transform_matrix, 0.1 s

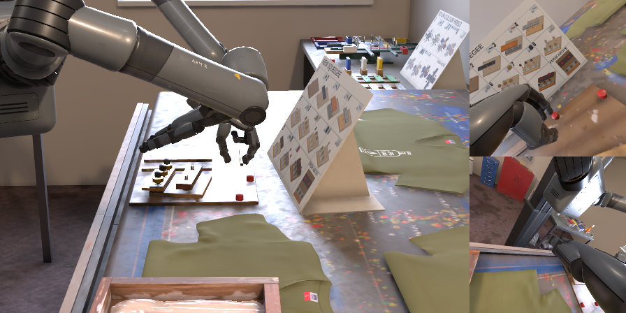R 322 -351 190, -2 4 -100, -51 86 5, 28, tips 58 103 74, 33 143 96, 6 153 101, -22 145 97. L 564 26 68, -1 1 -100, -93 36 1, 25, tips 17 -25 123, 25 -68 125, 6 -67 124, -13 -40 67. Base. Camera -84 -1615 657, 35 88 -32, 93 -37 0
right matrix: -0.863 -0.505 -0.020 0.322 -0.506 0.862 0.043 -0.351 -0.004 0.047 -0.999 0.190; gripper: 0.028; thumb: 0.058 0.103 0.074; index: 0.033 0.143 0.096; middle: 0.006 0.153 0.101; ring: -0.022 0.145 0.097
left matrix: -0.362 -0.932 -0.005 0.564 -0.932 0.362 0.013 0.026 -0.010 0.010 -1.000 0.068; gripper: 0.025; thumb: 0.017 -0.025 0.123; index: 0.025 -0.068 0.125; middle: 0.006 -0.067 0.124; ring: -0.013 -0.040 0.067
base: 0.000 0.000 0.000

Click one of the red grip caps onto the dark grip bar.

right matrix: -0.863 -0.505 -0.020 0.321 -0.505 0.862 0.043 -0.350 -0.005 0.047 -0.999 0.191; gripper: 0.029; thumb: 0.059 0.103 0.074; middle: 0.006 0.154 0.101
left matrix: -0.324 -0.946 0.002 0.591 -0.946 0.324 0.014 0.028 -0.014 0.003 -1.000 0.063; gripper: 0.022; thumb: 0.017 -0.030 0.122; index: 0.025 -0.065 0.124; middle: 0.006 -0.064 0.124; ring: -0.013 -0.040 0.066
